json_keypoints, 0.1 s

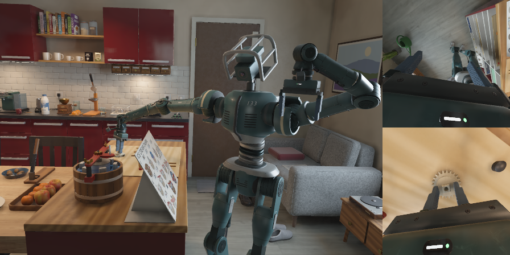R 226 -805 43, 13 -3 -99, -19 -98 1, 36. L 323 339 424, 0 0 -100, 0 -100 0, 110. Base. Camera 1314 646 564, -77 -61 -20, -62 78 3
{"right": {"points": [210.0, -801.2, 162.3, 230.7, -777.9, 43.1, 220.3, -832.9, 43.6]}, "left": {"points": [322.6, 339.1, 544.2, 322.7, 273.8, 424.3, 322.4, 403.8, 424.1]}, "base": [0.0, 0.0, 0.000]}

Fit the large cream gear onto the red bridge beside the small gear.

{"right": {"points": [209.6, -800.1, 162.2, 227.9, -792.0, 43.1, 222.8, -818.5, 43.6]}, "left": {"points": [322.5, 338.8, 544.4, 322.6, 273.6, 424.5, 322.3, 403.6, 424.3]}, "base": [0.1, -0.1, 0.000]}
